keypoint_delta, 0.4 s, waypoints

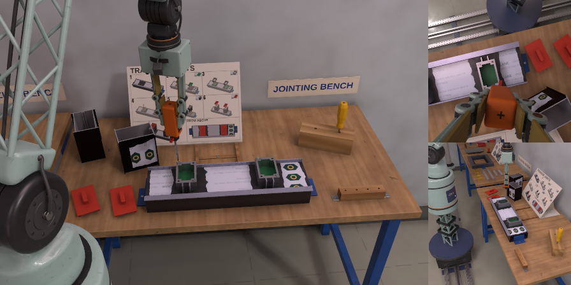R -145 712 1044, 0 100 0, -95 0 31, 41. Base. Camera 993, -2 61 79, 100 3 0

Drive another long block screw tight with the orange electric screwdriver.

R501508500490501502508501496 B500500500
